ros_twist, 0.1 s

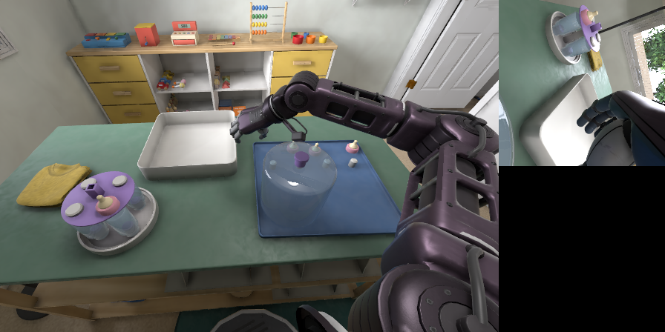R 520 -209 193, 44 -13 -89, 28 96 -1, 51, tips 13 7 104, 18 71 105, 3 71 106, -11 71 102, -23 73 92. Base. Head -24 47. Camera 124 -35 545, 62 -27 -73, -40 -92 0

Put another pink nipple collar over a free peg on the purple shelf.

twist: {linear: {x: 0.040, y: -0.238, z: -0.057}, angular: {x: 0.02, y: -0.01, z: -0.43}}
gripper: {position: 0.051}
thumb: {thumb_x: 0.000, thumb_y: 0.000, thumb_z: 0.000}
index: {index_x: 0.000, index_y: 0.000, index_z: 0.000}
middle: {middle_x: 0.000, middle_y: 0.000, middle_z: 0.000}
ring: {ring_x: 0.000, ring_y: 0.000, ring_z: 0.000}
little: {little_x: 0.000, little_y: 0.000, little_z: 0.000}
cmd_vel: {linear: {x: 0.000, y: 0.000}, angular: {z: 0.00}}
head: {pan: 0.00, tilt: 0.00}
